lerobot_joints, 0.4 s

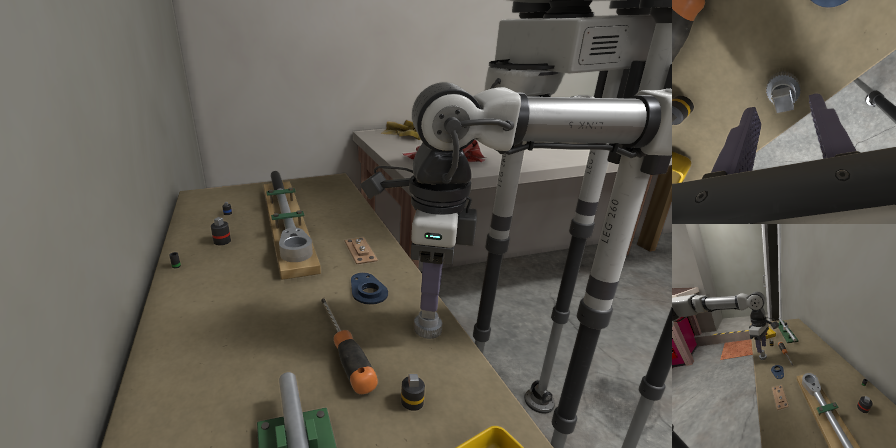R joints -101 99 81 120 78 93 14, 558 267 68, 0 0 -100, -55 -84 0, 46. Torso joints 583. Camera 799 677 392, -24 -87 -44, -96 29 -4
{"j1.pos": -101.0, "j2.pos": 99.3, "j3.pos": 81.4, "j4.pos": 119.5, "j5.pos": 77.7, "j6.pos": 92.5, "j7.pos": 13.7, "grip.pos": 41, "t1.pos": 583.1}

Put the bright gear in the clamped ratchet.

{"j1.pos": -101.0, "j2.pos": 97.7, "j3.pos": 84.3, "j4.pos": 120.4, "j5.pos": 80.5, "j6.pos": 90.7, "j7.pos": 13.3, "grip.pos": 41, "t1.pos": 583.1}
